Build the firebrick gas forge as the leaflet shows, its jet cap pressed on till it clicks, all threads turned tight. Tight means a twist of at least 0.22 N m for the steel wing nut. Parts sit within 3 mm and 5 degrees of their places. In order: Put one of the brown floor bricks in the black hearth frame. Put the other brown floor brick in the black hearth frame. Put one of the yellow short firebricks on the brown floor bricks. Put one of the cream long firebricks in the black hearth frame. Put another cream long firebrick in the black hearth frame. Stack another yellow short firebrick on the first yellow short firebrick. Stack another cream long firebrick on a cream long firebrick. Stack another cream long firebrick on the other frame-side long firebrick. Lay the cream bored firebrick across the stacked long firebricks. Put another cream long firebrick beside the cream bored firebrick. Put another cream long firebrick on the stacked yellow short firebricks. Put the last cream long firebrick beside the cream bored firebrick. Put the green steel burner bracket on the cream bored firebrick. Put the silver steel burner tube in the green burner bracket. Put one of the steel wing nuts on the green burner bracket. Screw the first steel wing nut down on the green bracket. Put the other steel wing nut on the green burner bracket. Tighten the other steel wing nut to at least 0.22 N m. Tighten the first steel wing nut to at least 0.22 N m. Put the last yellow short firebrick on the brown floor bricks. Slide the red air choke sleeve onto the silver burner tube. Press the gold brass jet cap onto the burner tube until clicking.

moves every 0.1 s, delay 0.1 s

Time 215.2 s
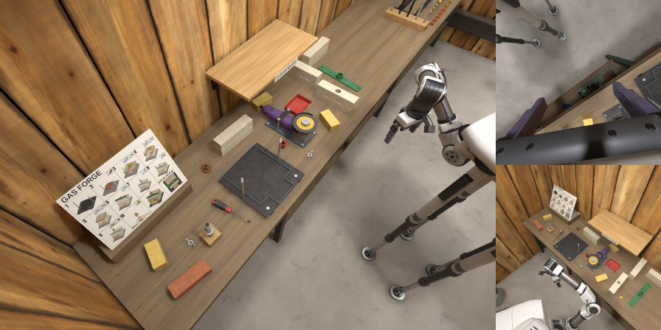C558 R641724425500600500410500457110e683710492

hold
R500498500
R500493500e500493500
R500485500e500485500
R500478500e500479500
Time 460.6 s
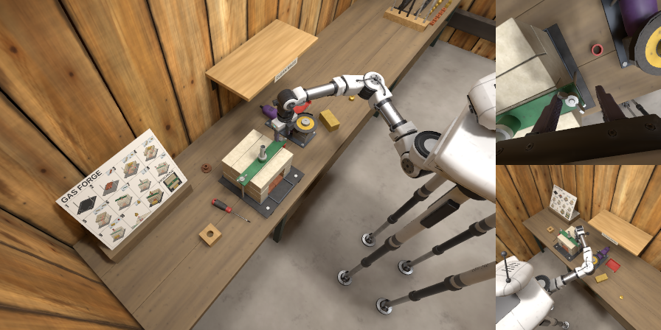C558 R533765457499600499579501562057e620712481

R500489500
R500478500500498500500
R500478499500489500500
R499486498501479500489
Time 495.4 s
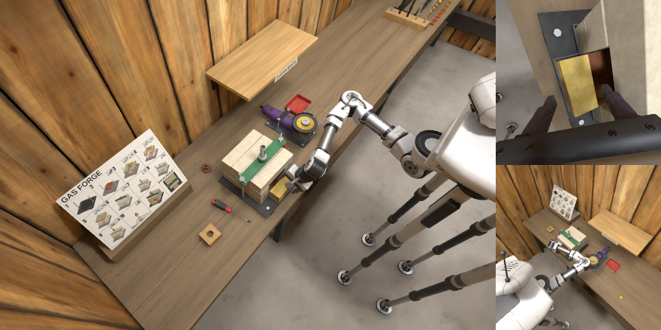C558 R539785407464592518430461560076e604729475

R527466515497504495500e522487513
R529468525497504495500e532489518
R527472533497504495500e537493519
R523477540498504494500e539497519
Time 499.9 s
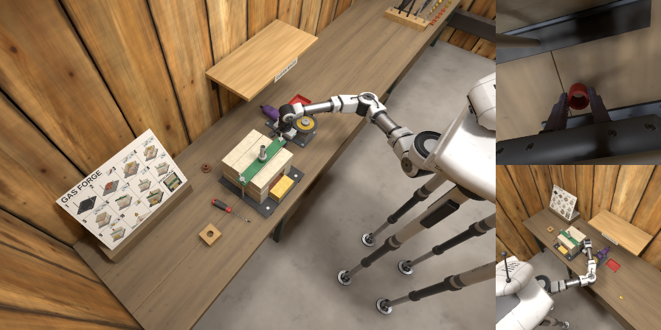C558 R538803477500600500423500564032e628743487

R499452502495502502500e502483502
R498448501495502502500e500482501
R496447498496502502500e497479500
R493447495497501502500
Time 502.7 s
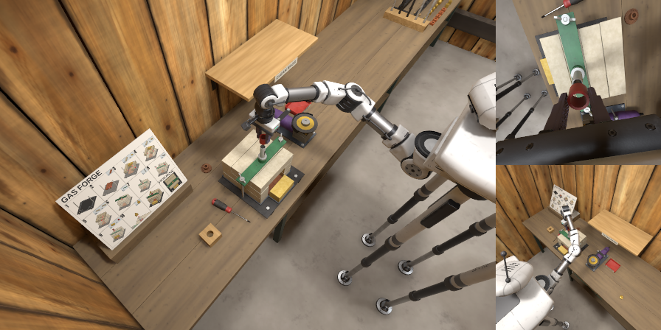C558 R510733428500600500423500564032e591703455

R500520499
R500517500
R500512500
hold
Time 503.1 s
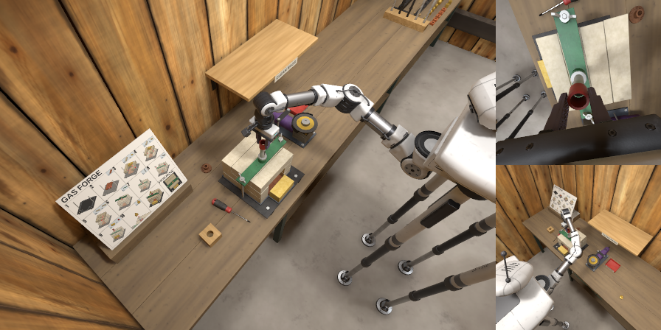C558 R510741427500600500423500564032e592706457

hold
hold
R500511500
R501523500
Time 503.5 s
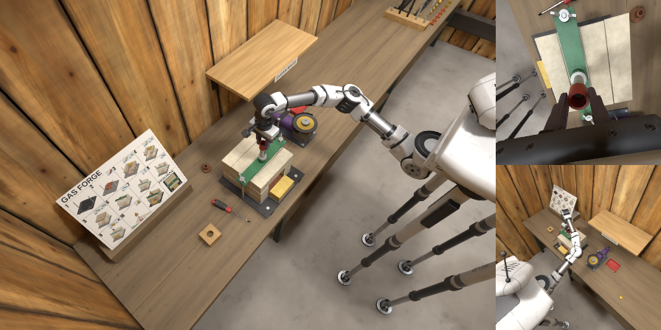C558 R510743427500600500423500564032e592707458

R501533501
R500534500
R500526500
R500513500
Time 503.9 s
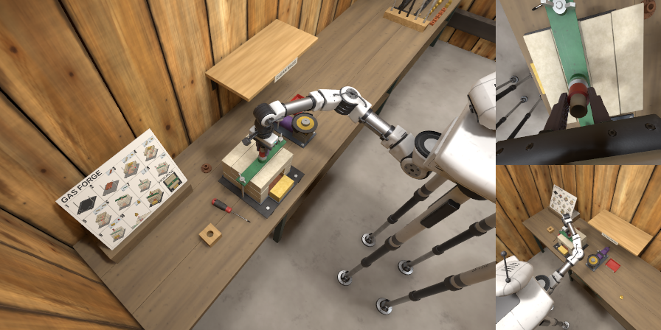C558 R510756428500600500423500564032e592713461

R500504500
hold
hold
R500500500
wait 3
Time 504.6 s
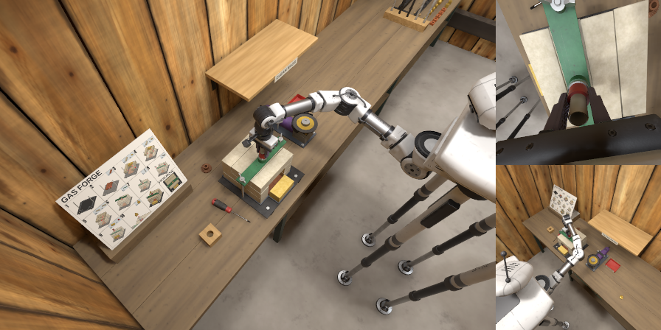C558 R510756428500600500423500564032e592714461

R500500500500500500511
hold
hold
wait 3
R500496500
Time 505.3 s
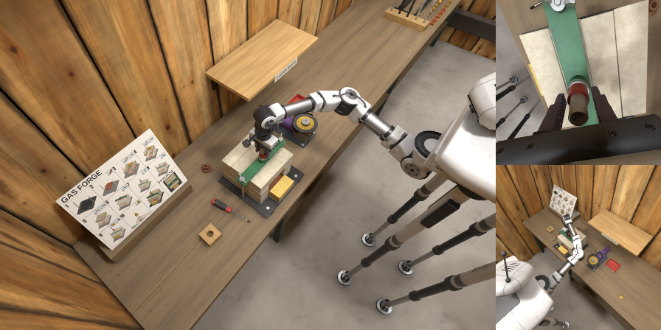C558 R510756428500600500423500564043e592714461

R500484500
R500471500
R500463499
R504465504
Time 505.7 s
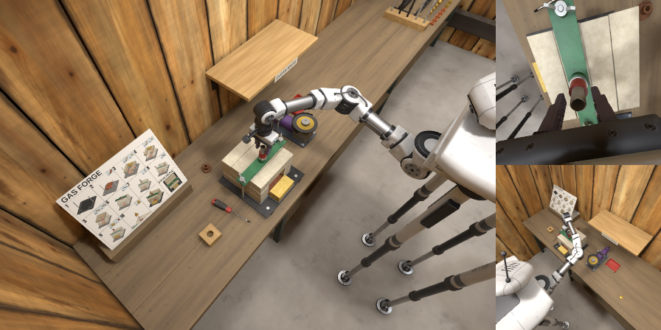C558 R510746428500600500423500564043e592708459

R515476516501501501500
R526488529501501501492
R534496536
R537501538
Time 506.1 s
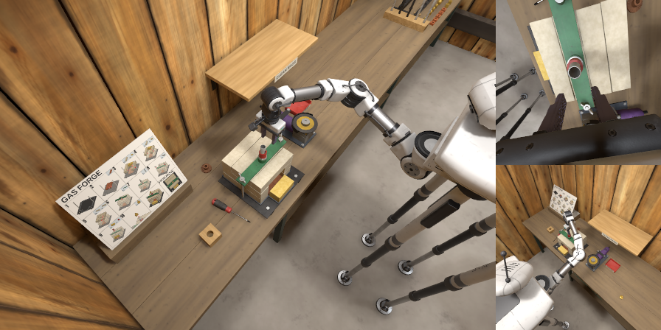C558 R520739438499600501424498564043e602705467

R538505538
R538507538500500499500
R539508538
R539508537
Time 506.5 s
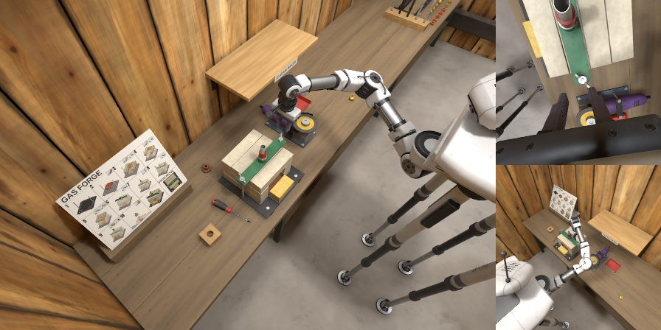C558 R536742454499600501424499564035e620707479

R538509537e546497517
R538509537e546494513
R539509537
R538510537
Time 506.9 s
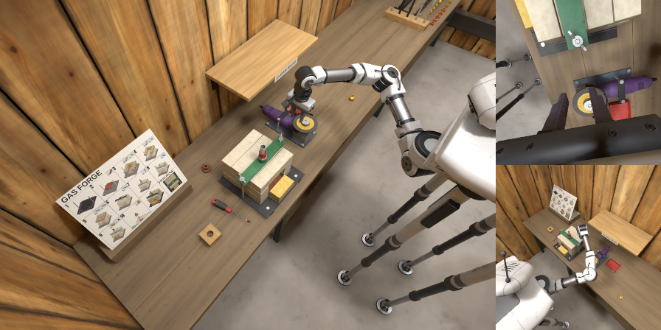C558 R552745470499600501424499564035e639707486

R538511537
R538511537
R538511537
R538511537e540498499
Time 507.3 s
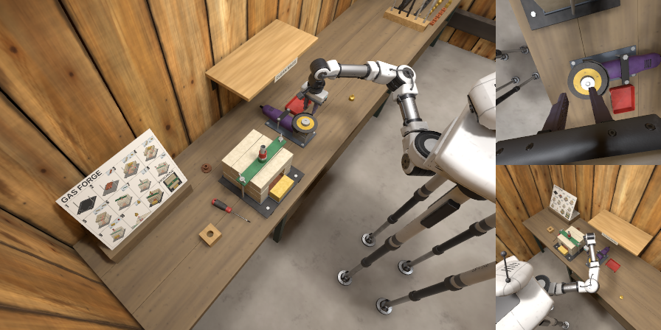C558 R568750487499600501424499564035e657711489

R539511536e540494496
R539511536
R538512537499500500500
R537513537
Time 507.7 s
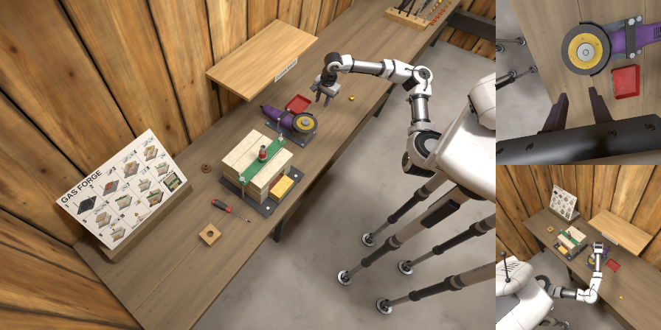C558 R585755503499600501423499564035e673712488

R537513536
R538513536
R538513537
R538513537
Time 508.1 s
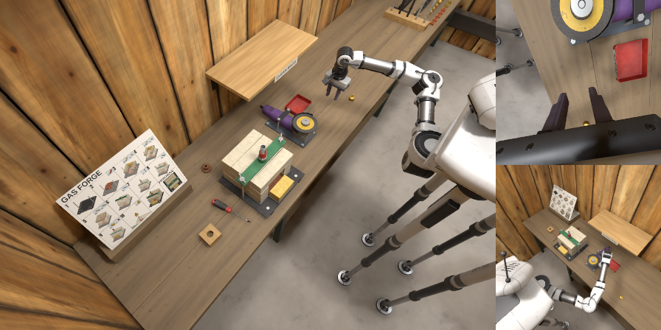C558 R601761518499600500424499564035e685717486

R538514536
R537515536
R537515536500499499500
R537515536
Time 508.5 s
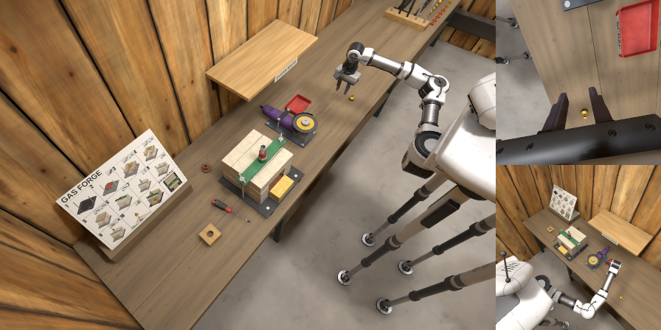C558 R617767534500600500423500564035e692721485

R537516536
R537517535
R537519535
R535521534
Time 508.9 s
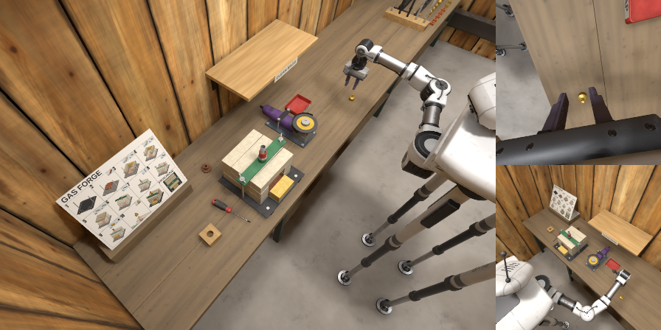C558 R633774550500600500423500564035e694725484

R532522531
R527522526
R519521519
R512518512
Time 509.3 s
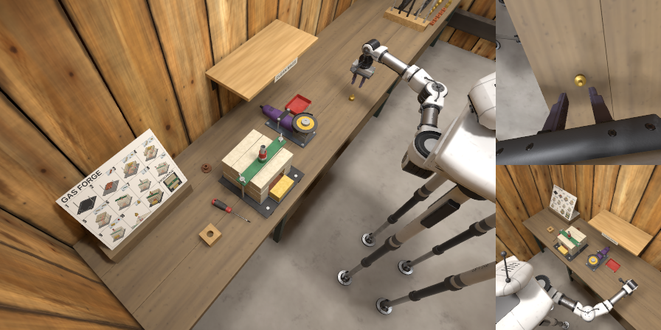C558 R644784561500600500423500564035e693729485

R506509506
hold
hold
hold
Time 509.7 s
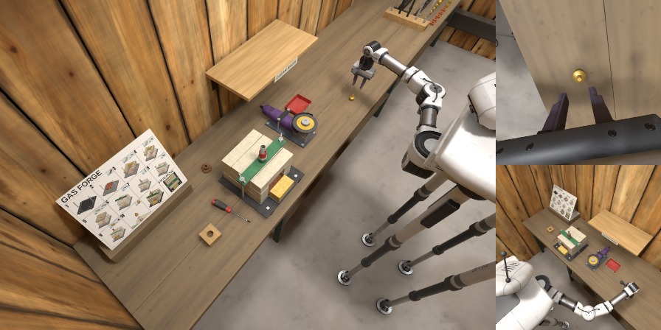C558 R646786562500600500423500564035e693730485

R498513500
R496526499
R496535499499500500500
R498534500
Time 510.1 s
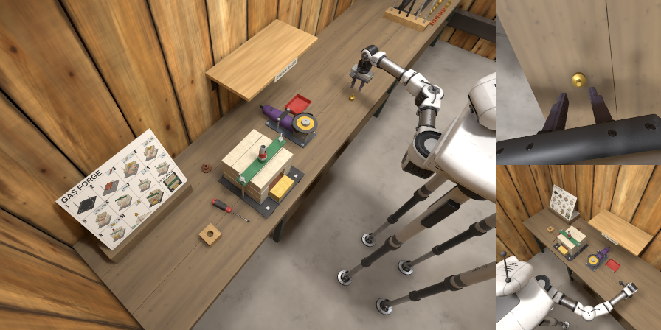C558 R645795562500600500423500564035e692735486

R499529500
R499521500
R499511500
hold
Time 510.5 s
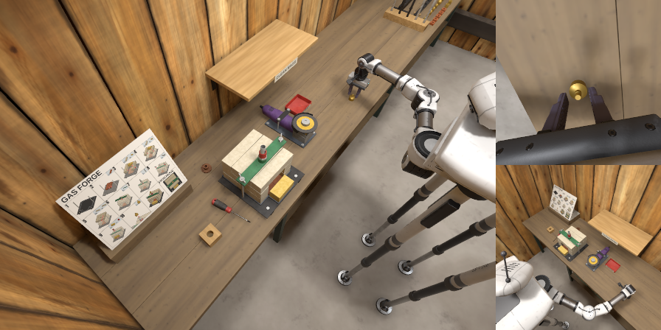C558 R644804562500600499423500564035e691739486

R500500499
R500500500500500500465
R500500500
R500500500
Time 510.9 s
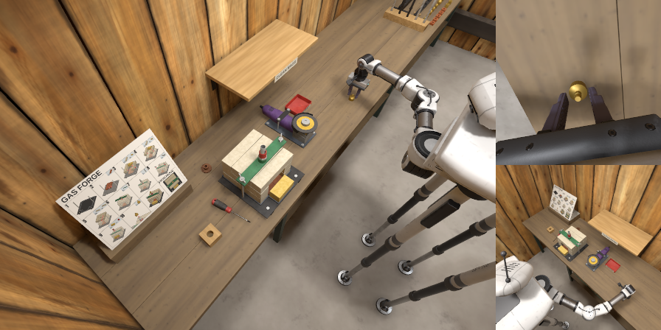C558 R644805562500600500423500564035e691739486

hold
hold
hold
hold
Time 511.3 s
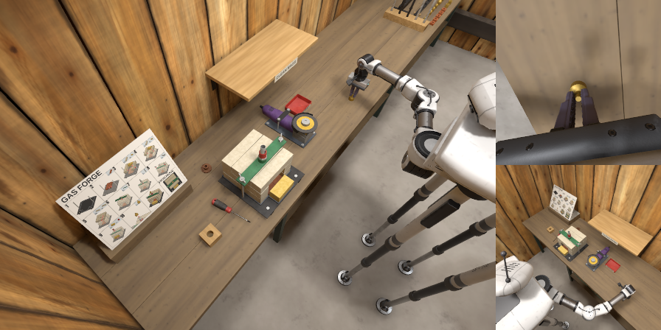C558 R644805562500600500423500564011e691739486

hold
R500492500
R499483499
R492472492
R484467484
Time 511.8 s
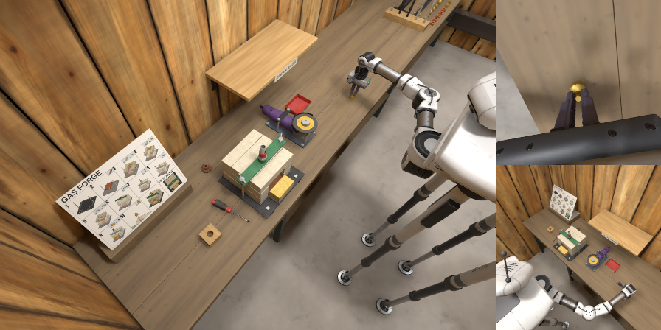C558 R643798561500600500423500564011e692736485

R475468475
R469471469e505490498
R465474466e501491499
R464476465
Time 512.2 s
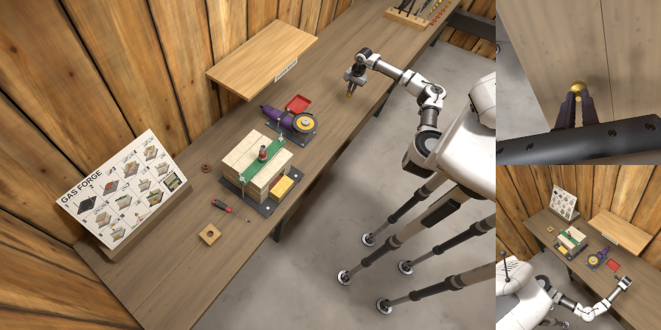C558 R631785549500600500423500564011e694730485

R463479464
R463477464
R463479463
R463480464
